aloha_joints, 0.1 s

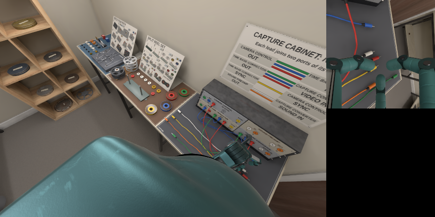R joints 17 1 126 3 -90 100, 434 -197 967, 20 -69 -70, -69 -61 40, 25, tips 0 -21 136, 18 10 136, -18 11 136. Torso joints 732. Base. Camera 81 48 1614, 40 37 -84, 68 -73 0
[0.304, 0.020, 2.200, 0.046, -1.565, 1.742, 0.17, 0.000, -0.021, 0.136, 0.018, 0.010, 0.136, -0.018, 0.011, 0.136, 0.732, 0.000, 0.000, 0.000]

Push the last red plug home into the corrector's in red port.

[0.460, 0.105, 2.119, 0.154, -1.557, 1.971, 0.17, 0.000, -0.020, 0.136, 0.018, 0.011, 0.136, -0.018, 0.010, 0.136, 0.732, 0.000, 0.000, 0.000]
